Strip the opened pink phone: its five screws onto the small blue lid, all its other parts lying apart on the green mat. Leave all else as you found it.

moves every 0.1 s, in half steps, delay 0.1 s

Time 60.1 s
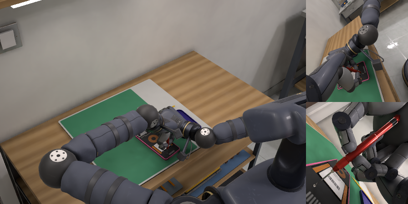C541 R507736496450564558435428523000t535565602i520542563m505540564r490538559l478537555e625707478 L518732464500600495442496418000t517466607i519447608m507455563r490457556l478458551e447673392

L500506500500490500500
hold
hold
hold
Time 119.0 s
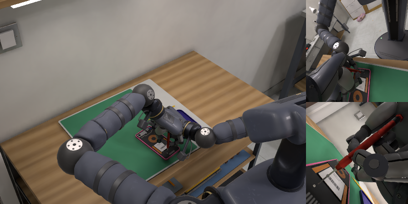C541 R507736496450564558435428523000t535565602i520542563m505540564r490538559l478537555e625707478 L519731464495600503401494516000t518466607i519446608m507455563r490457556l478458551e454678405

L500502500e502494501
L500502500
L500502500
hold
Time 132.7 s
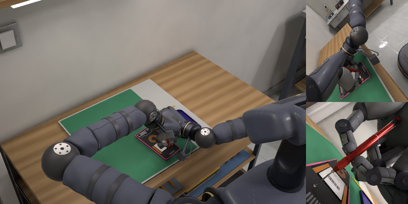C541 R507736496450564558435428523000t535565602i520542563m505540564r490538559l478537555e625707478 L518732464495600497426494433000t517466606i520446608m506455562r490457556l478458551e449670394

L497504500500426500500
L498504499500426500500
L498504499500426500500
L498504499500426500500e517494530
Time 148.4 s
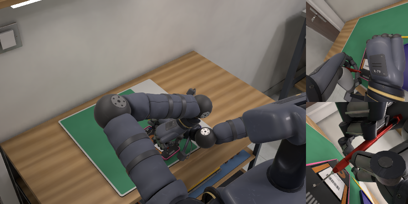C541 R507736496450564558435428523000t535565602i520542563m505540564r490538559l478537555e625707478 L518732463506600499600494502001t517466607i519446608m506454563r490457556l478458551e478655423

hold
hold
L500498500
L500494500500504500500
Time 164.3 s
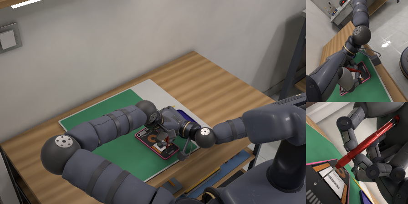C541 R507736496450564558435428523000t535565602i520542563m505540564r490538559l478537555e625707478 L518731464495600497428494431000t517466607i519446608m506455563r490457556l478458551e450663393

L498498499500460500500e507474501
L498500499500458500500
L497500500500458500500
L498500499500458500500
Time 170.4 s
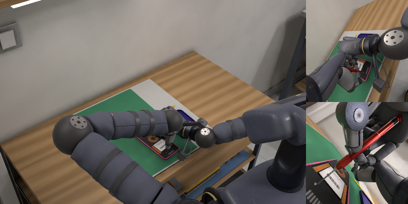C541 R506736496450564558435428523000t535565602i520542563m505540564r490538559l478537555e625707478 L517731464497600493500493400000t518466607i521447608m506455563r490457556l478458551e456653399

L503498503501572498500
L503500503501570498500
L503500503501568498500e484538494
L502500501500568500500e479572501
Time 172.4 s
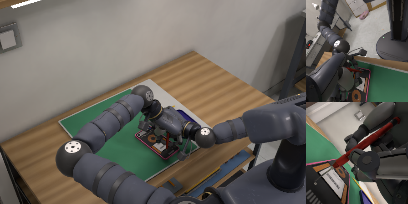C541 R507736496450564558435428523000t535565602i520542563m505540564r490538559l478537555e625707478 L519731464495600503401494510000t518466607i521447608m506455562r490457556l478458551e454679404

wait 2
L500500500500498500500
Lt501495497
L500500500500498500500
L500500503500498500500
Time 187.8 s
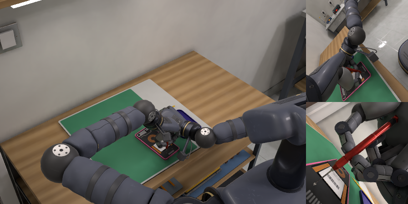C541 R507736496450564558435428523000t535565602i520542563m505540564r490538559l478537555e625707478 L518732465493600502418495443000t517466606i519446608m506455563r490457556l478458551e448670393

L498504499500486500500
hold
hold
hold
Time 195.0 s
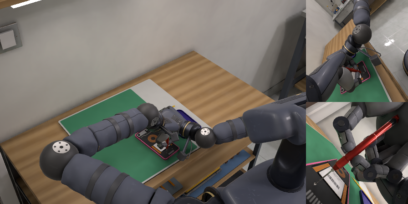C541 R507736496450564558435428523000t535565602i520542563m505540564r490538559l478537555e625707478 L518732465493600500430495429000t517466606i519446608m506455563r490457556l478458551e448667393

L498504499500472500500t500495497i501507496
L498504499498472499500m500500499
L500504500497470500500e505490507
L500504500499472502500i501506497
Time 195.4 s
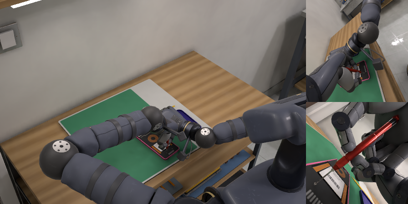C541 R507736496450564558435428523000t535565602i520542563m505540564r490538559l478537555e625707478 L517732464494600499445495416000t517466606i519446608m506455563r490457556l478458551e448666393

L498504499500478500500
L498504499500486500500
L500504500500492500500
L501504498
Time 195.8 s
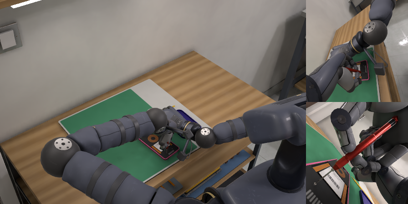C541 R507736496450564558435428523000t535565602i520542563m505540564r490538559l478537555e625707478 L517732464494600497460495409000t517466606i519446608m506455563r490457556l478458551e449665394

hold
hold
L500504500499494502500
L500504500499488502500
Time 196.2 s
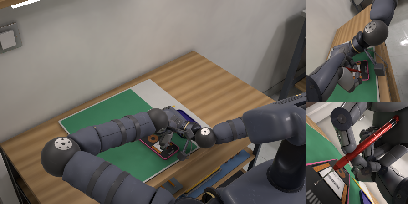C541 R507736496450564558435428523000t535565602i520542563m505540564r490538559l478537555e625707478 L517732464494600497461495408000t517466606i519446608m506455563r490457556l478458551e449665394

L498504499500480500500
L500504497500474500500
L498504499500472500500
L498504499500472500500
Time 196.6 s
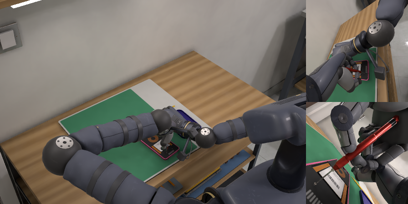C541 R507736496450564558435428523000t535565602i520542563m505540564r490538559l478537555e625707478 L517732464494600497474495403000t517466606i519446608m506455563r490457556l478458551e450665395

L498504499500472500500e510496516
L498504499499472502500
L498504499499478502500
L501504498500486500500
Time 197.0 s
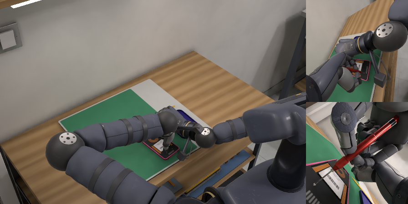C541 R507736496450564558435428523000t535565602i520542563m505540564r490538559l478537555e625707478 L517732464495600495495495400000t517466606i519446608m506455563r490457556l478458551e452664398

L501504498500492500500
hold
hold
L500504500497494500500
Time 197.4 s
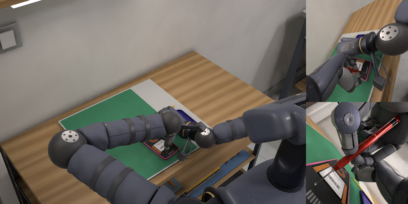C541 R507736496450564558435428523000t535565602i520542563m505540564r490538559l478537555e625707478 L517732464495600495502495400000t517466606i519446608m506455562r490457556l478458551e452664399

L498504499498488499500
L498504499500480500500
L500504497500474500500
L501504498500472500500e516494521
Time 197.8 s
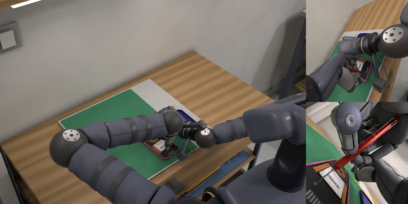C541 R507736496450564558435428523000t535565602i520542563m505540564r490538559l478537555e625707478 L517732464496600494510495401000t517466606i519446608m506455562r490457556l478458551e453664401

L500504500499472502500
L498504499499470502500
L500504497500472500500
L501504498500478500500
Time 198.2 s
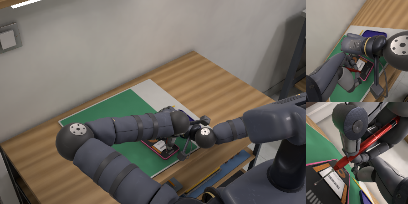C541 R507736496450564558435428523000t535565602i520542563m505540564r490538559l478537555e625707478 L517732464497600494531495405000t517466606i519446608m506455562r490457556l478458551e456663405

L500504500500486500500
L500504500499492502500
hold
hold
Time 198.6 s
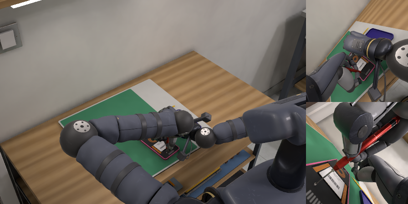C541 R507736496450564558435428523000t535565602i520542563m505540564r490538559l478537555e625707478 L517732464498600494542495409000t517466606i519446608m506455562r490457556l478458551e458663407

hold
hold
hold
L498504499498494499500
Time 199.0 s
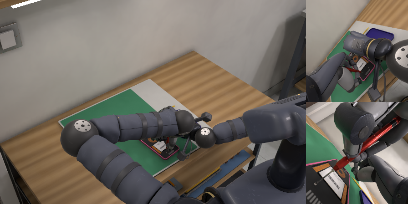C541 R507736496450564558435428523000t535565602i520542563m505540564r490538559l478537555e625707478 L517732464497600493542495410000t517466606i519446608m506455562r490457556l478458551e458663408

L498504499498488499500
L500504497500480500500
L500504497500474500500
L501504498500472500500
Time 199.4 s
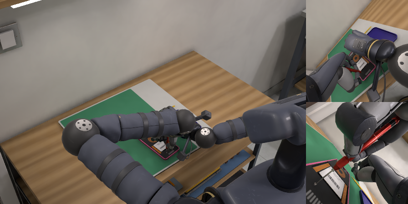C541 R507736496450564558435428523000t535565602i520542563m505540564r490538559l478537555e625707478 L517732463499600493550495414000t517466606i519446608m506455562r490457556l478458551e459664409

L501504498499470502500e521494522
L501504498499470502500
L500504497500472500500
L500504497500472500500
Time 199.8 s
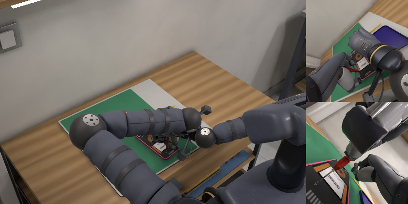C541 R507736496450564558435428523000t535565602i520542563m505540564r490538559l478537555e625707478 L517732463500600493568495426000t517466606i519446608m506455562r490457556l478458551e463663413

L498504499498470499500
L501504498497470500500
L501504498499472502500
L501504498500472500500
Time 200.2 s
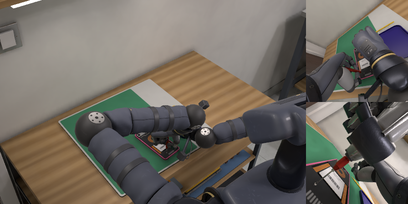C541 R507736496450564558435428523000t535565602i520542563m505540564r490538559l478537555e625707478 L517732463502600493582495443000t517466606i519446608m506455562r490457556l478458551e466664416

L500504497500470500500e520488514
L500504497500470500500e527472515
L501504498499472502500e527470515
L501504498497472500500e525474513
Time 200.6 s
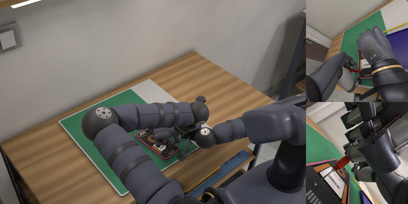C541 R507736496450564558435428523000t535565602i520542563m505540564r490538559l478537555e625707478 L517732463503600494592495461000t517466606i519446608m506455562r490457556l478458551e470662419

L501504498498470499500
L501504498500470500500e522484511
L501504498500472500500t501495497e524478509
L501504498500472500500
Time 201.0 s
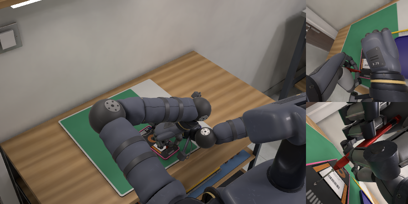C541 R507736496450564558435428523000t535565602i520542563m505540564r490538559l478537555e625707478 L517732463504600495598495482000t517466606i519446608m506455562r490457556l478458551e475657422

L500504500498472499500
L500504500497478500500e514498509
L500504500500486500500e515486504
L501504498500492500500
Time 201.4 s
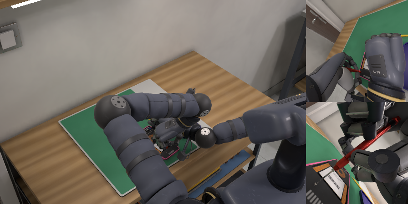C541 R506736496450564558435428523000t535565602i520542563m505540564r490538559l478537555e625707478 L517732462506600495600495501000t517466606i519446608m506455562r490457556l478458551e478656423

hold
hold
L500504500
hold
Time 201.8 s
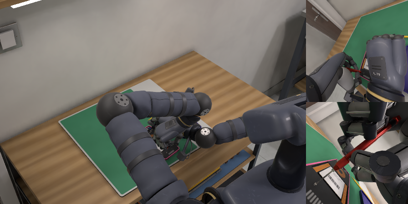C541 R507736496450564558435428523000t535565602i520542563m505540564r490538559l478537555e625707478 L517732462506600496600494505000t517466606i519446608m506455562r490457556l478458551e479654423

hold
hold
L500500500
L500496500500502500500
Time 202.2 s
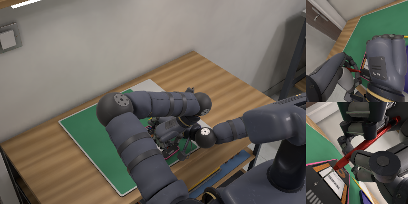C541 R507736496450564558435428523000t535565602i520542563m505540564r490538559l478537555e625707478 L517732462506600496600495505000t517466606i519446608m506455562r490457556l478458551e479654423

L500494500500514500500t501496497
L500494500500530500500t501497498i501505498
L499494502500552500500m500500501
L497496503500570500500i501505497
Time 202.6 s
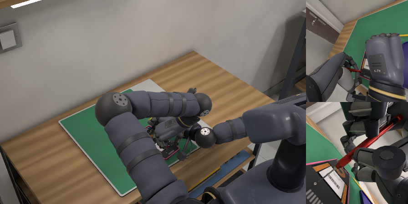C541 R507736496450564558435428523000t535565602i520542563m505540564r490538559l478537555e625707478 L517731462505600495600495493000t518466606i519446608m506455562r490457556l478458551e478653422

L499496502500584500500e464484465
L499498502500592500500t500496497i501506496
L500498503500594500500t500495497e447492448
L500500503500596500500
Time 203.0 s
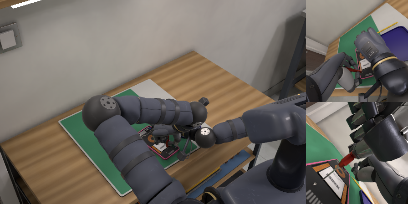C541 R507736496449564558435428523000t535565602i520542563m505540564r490538559l478537555e625707478 L517730463501600492578494438000t518466606i519446608m506455563r490457556l478458551e470651415

L500498503501596498500e443506437
L502500501501596498500
L502500501500596500500
L502500501500594500500e464510449
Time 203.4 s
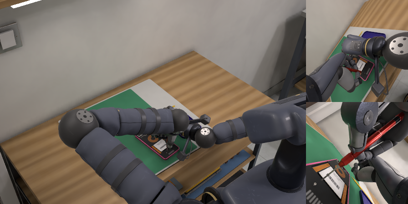C541 R507736496449564558435428523000t535565602i520542563m505540564r490538559l478537555e625707478 L517730464496600494517495402000t518466606i519446608m506455563r490457556l478458551e458652402

L503500503501584498500e481492463
L503500503501572498500
L502500501498566499500
L502500501498566499500e484536492
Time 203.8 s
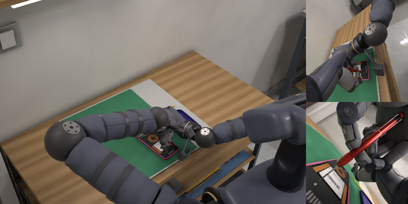C541 R507736496450564558435428523000t535565602i520542563m505540564r490538559l478537555e625707478 L517730464493600498455495411000t518466606i519446608m506455563r490457556l478458551e453652394

L502498501501568498500e477572496
L500500500500572500500e479596506
L501500498500580500500e493592521
L504502498500586500500
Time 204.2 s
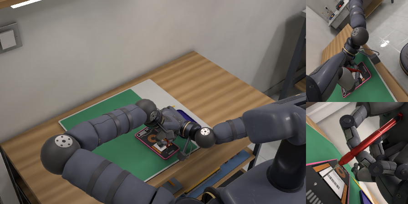C541 R506736496450564558435428523000t535565602i520542563m505540564r490538559l478537555e625707478 L518730465493600501417494444000t518466606i519446608m506455563r490457556l478458551e449665394

L506500499500582500500
L503500500500570500500
L501502498501552498500
L501504498501532498500e512502517
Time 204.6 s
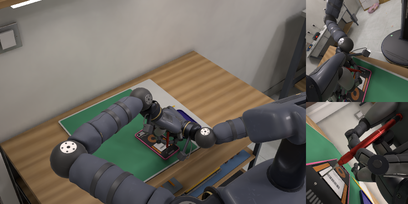C541 R507736496450564558435428523000t535565602i520542563m505540564r490538559l478537555e625707478 L518730464495600504400495500000t518466606i519446608m506455563r490457556l478458551e452676401

L501504498
L500502500500500503500
L500502500500494503500
L500502500500494500500
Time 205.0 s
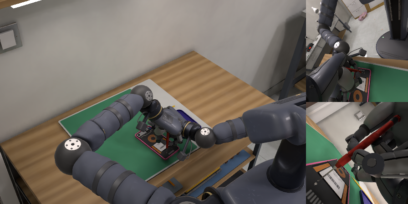C541 R507736496450564558435428523000t535565602i520542563m505540564r490538559l478537555e625707478 L519731464496600506401495514000t518466606i519446608m506455563r490457556l478458551e454676404

L500502500500496500500
hold
L500500500500498500500
hold
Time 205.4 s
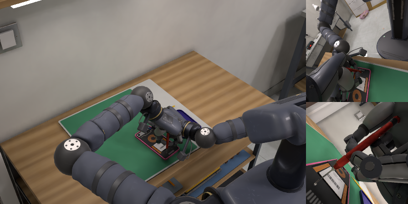C541 R506736496450564558435428523000t535565602i520542563m505540564r490538559l478537555e625707478 L519732464495600505401495511000t518466606i519446608m506455563r490457556l478458551e453676403

L498500499500498500500t499495497i502507496
hold
L500500500
hold
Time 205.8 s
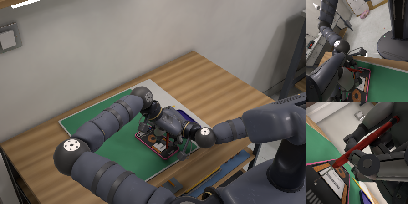C541 R507736496450564558435428523000t535565602i520542563m505540564r490538559l478537555e625707478 L518732464495600505401495509000t518466606i520446608m506455563r490457556l478458551e453676403

hold
Lt500497498i499505497m500500499
hold
hold
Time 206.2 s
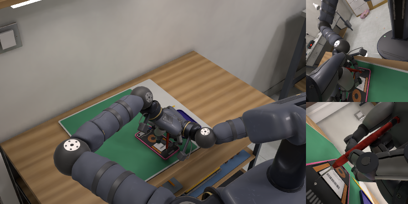C541 R507736496450564558435428523000t535565602i520542563m505540564r490538559l478537555e625707478 L519732464495600505401495509000t517466607i520446608m506455563r490457556l478458551e453676403

L500500500501500498500
L500500500503498500500
L500498500503498500500
L500498500504498498500
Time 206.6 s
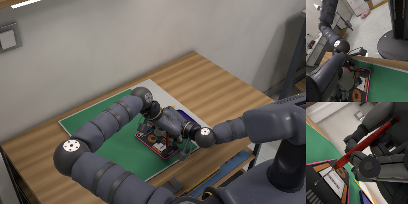C541 R507736496450564558435428523000t535565602i520542563m505540564r490538559l478537555e625707478 L518732464496600506401495509000t517466607i519446608m506455563r490457556l478458551e453676402

hold
hold
L502500501
L502500501500498500500
